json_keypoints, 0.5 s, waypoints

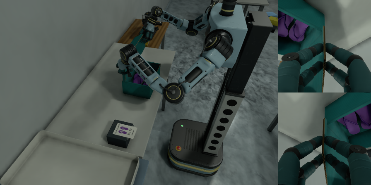R 537 -203 1005, 33 40 -86, -79 61 -3, 0, tips 18 -7 131, 19 7 130, -19 8 131, -19 -6 130. L 550 178 1006, 31 -42 -85, 83 55 3, 0, tips 19 6 132, 19 -8 131, -19 -9 132, -19 5 130. Base. Camera 192 1078 1709, 21 -71 -68, -96 -28 -1
{"right": {"points": [496.6, -251.0, 1108.0, 544.4, -209.6, 1005.5, 528.6, -197.4, 1005.0], "thumb": [18.5, -7.5, 131.0], "index": [18.6, 6.5, 130.3], "middle": [-18.6, 8.5, 130.9], "ring": [-18.6, -6.0, 130.2]}, "left": {"points": [513.5, 228.9, 1108.4, 558.7, 183.7, 1006.3, 542.1, 172.7, 1005.8], "thumb": [18.9, 5.7, 131.8], "index": [18.6, -8.1, 130.8], "middle": [-18.6, -9.1, 131.5], "ring": [-18.6, 5.4, 130.0]}, "base": [0.0, 0.0, 0.000]}

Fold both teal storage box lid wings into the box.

{"right": {"points": [451.6, -203.5, 1103.8, 511.4, -179.7, 1002.0, 504.0, -161.0, 1004.1], "thumb": [18.6, 2.0, 126.7], "index": [18.6, -3.5, 125.3], "middle": [-18.6, -4.8, 124.6], "ring": [-18.6, 4.0, 125.4]}, "left": {"points": [465.0, 184.9, 1104.1, 523.5, 156.2, 1002.8, 514.9, 138.3, 1004.9], "thumb": [19.0, -5.2, 126.8], "index": [18.6, 5.1, 124.6], "middle": [-18.6, 5.7, 124.7], "ring": [-18.6, -2.7, 126.0]}}
